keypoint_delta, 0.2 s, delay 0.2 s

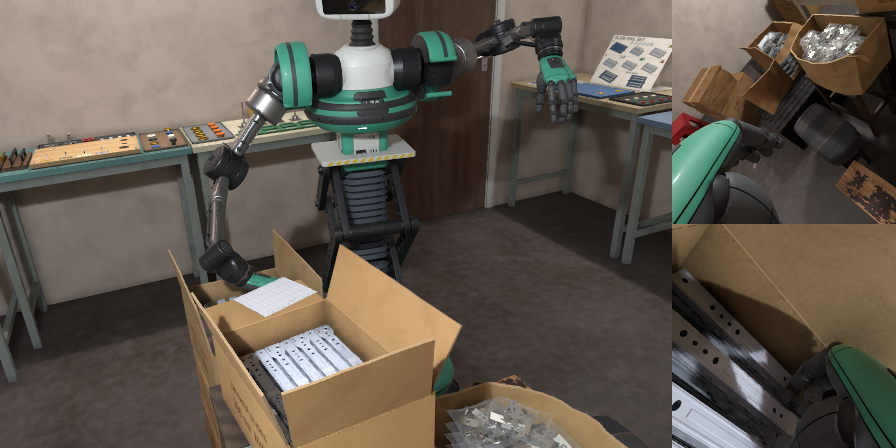R -186 739 1147, 14 98 -17, 90 -6 44, 13, tips 15 29 123, 15 70 125, 6 44 74, -10 40 66, -21 39 60. L 516 329 1390, 0 100 1, -4 -1 100, 96, tips 15 12 123, 21 -106 124, 4 -106 125, -13 -107 122, -28 -104 102. Base. Camera 1483, -2 40 92, 100 5 0

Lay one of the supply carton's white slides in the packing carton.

R495506498494501496507500502t500492502i500498501m500500500r500500500l500500500 L499500499501500500501500500 B500500500
